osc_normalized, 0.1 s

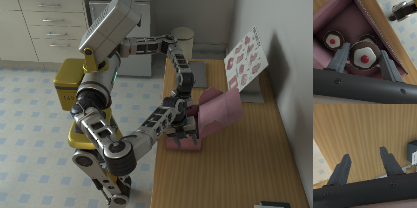R 425 -204 233, 31 0 -95, 95 1 31, 57. L 386 54 127, -13 -11 -99, -65 76 0, 56. Base. Camera 377 -956 1140, -7 73 -68, 100 9 -1

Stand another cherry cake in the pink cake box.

[0.000, 0.000, 0.000, 0.000, 0.000, 0.000, -0.03, -0.011, -0.121, 0.005, 0.000, 0.000, 0.000, 0.04, 0.000, 0.000, 0.000]
